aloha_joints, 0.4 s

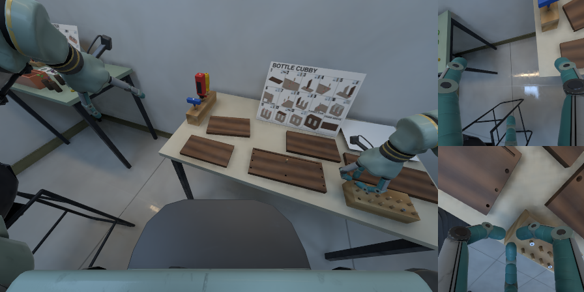R joints 50 87 -52 118 -127 109 -82, 346 -466 85, 0 0 -100, -23 -97 0, 20, tips 0 -18 133, 15 9 132, -16 9 133. L joints 88 56 -52 119 -163 138 -92, 523 328 314, 60 11 -80, 3 -99 -11, 142, tips 0 82 147, 71 -41 147, -71 -41 147. Torso joints 254. Base. Head 0 49. Camera 102 -1 547, 66 0 -75, 0 -100 0
[1.533, 0.980, -0.910, 2.077, -2.838, 2.403, -1.598, 1.00, 0.000, 0.082, 0.147, 0.071, -0.041, 0.147, -0.071, -0.041, 0.147, 0.878, 1.513, -0.900, 2.052, -2.224, 1.899, -1.423, 0.14, 0.000, -0.018, 0.133, 0.015, 0.009, 0.132, -0.016, 0.009, 0.133, 0.254, 0.000, 0.000, 0.000, 0.001, 0.851]

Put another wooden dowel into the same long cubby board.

[1.533, 0.980, -0.911, 2.075, -2.839, 2.403, -1.598, 1.00, 0.000, 0.082, 0.147, 0.071, -0.041, 0.147, -0.071, -0.041, 0.147, 0.818, 1.618, -0.941, 2.034, -2.127, 1.733, -1.345, 0.14, 0.000, -0.018, 0.133, 0.015, 0.009, 0.132, -0.016, 0.009, 0.133, 0.254, 0.000, 0.000, 0.000, 0.002, 0.851]
